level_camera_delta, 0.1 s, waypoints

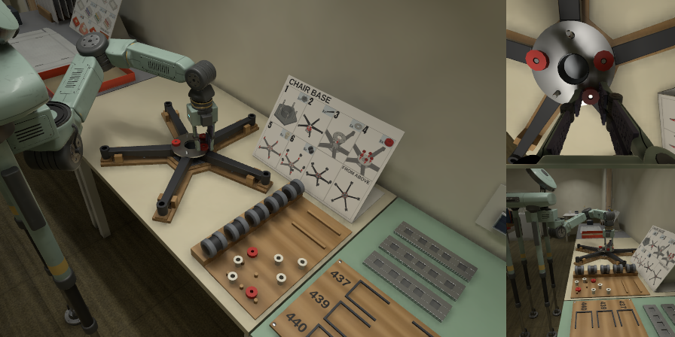R -120 747 969, 0 100 0, 90 0 43, 27. Base. Camera 828, 4 66 75, 100 -6 0

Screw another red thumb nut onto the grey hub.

R499500500500522500492 B500500500
